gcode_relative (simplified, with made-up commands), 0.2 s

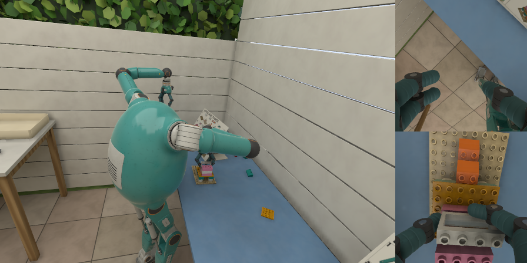R 314 -55 93, 2 -3 -100, 93 -36 3, 41, tips 0 -29 144, 12 15 143, -12 43 147. L 341 469 331, -1 0 -100, 30 -95 0, 50, tips 0 34 145, 12 -33 146, -12 -33 146. Base. Camera -455 -823 827, 60 68 -42, 77 -63 9

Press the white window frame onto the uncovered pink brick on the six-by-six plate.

T1 G91 G1 X-1.0 Y0.5 Z-0.8 A0.0 B0.0 C0.3 S26.2
T2 G91 G1 X0.0 Y0.0 Z0.0 A0.0 B0.0 C0.0 S50.0
